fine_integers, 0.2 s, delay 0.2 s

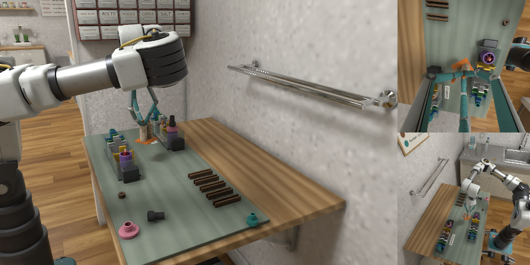R 452 17 967, 9 6 -99, -92 39 -6, 4, tips 0 -8 199, 7 4 200, -8 4 199. Base. Camera 186 -972 1332, 41 83 -38, 90 -44 0
45200,1656,96688,-16811,25251,66,380,0,-783,19917,714,428,19954,-758,435,19906,0,0,0

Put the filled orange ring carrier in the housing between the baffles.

41225,3318,97818,-13299,27261,-121,0,0,92,19624,-557,-352,19456,424,-180,19434,-7,11,2
